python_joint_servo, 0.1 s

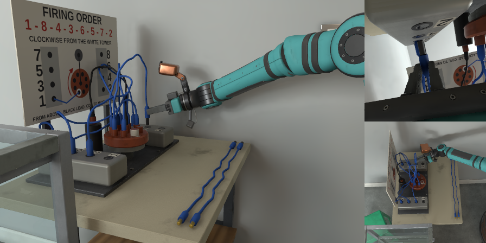R joints 55 25 87 88 47 -105, 744 -693 932, 96 -9 -28, 9 100 -1, 15. Camera 571 387 1142, 5 -97 -22, -100 -5 0
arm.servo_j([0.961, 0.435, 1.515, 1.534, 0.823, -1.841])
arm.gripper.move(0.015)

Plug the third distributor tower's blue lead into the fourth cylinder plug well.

arm.servo_j([0.962, 0.438, 1.522, 1.550, 0.824, -1.857])
arm.gripper.move(0.000)
